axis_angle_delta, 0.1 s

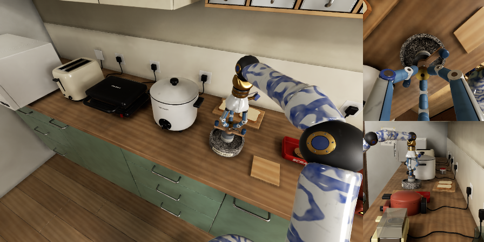R 553 239 145, -1 0 -100, -94 -34 1, 23, tips 0 -21 145, 15 8 144, -17 10 145. Base. Camera 13 190 628, 64 35 -69, 48 -88 0

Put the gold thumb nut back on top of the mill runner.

position: 0.1 0.1 -0.2; rotation: 0.15 -0.69 -0.71 0.3; gripper: 0.8; thumb: 0.0 1.3 -0.6; index: -1.7 -0.8 -0.9; middle: 1.7 -1.1 -1.0
base: 0.0 0.0 0.0
